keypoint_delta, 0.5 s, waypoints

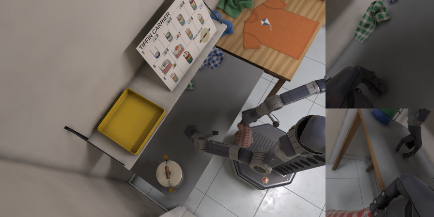R 318 1446 411, 0 100 1, -96 0 -28, 0, tips 15 40 125, 25 48 125, 7 52 126, -10 43 56, -22 42 51. L 2 1469 362, 0 100 0, 44 0 -90, 32, tips 15 -23 124, 24 -70 125, 6 -71 125, -10 -40 66, -22 -39 60. Base. Camera 1484, -12 93 34, 99 13 0

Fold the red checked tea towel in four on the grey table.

R505453512500501501492500495t503526489i495489496m498488494r500500500l500500500 L497479498514500502508499512t500503500i500497500m500497500r500499500l500500499 B500500500
